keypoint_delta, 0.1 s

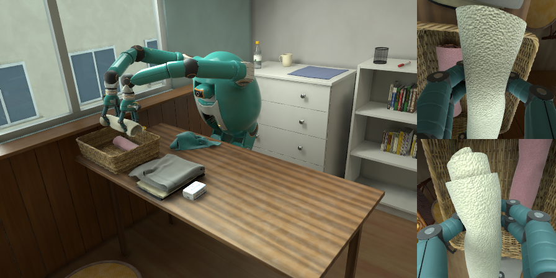R -544 600 1661, -12 98 -13, 64 18 75, 18, tips 0 -20 144, 12 15 146, -12 14 146. L -432 599 1555, -12 98 -14, -63 -18 -75, 13, tips 0 20 145, 12 -11 146, -12 -11 146. Base. Camera 1557, -2 40 92, 100 6 0

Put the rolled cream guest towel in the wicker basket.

R500500500509503511490497489t500506498i500495498m500497498 L500500500508502510491498490t500492497i500505498m500505498 B502486499
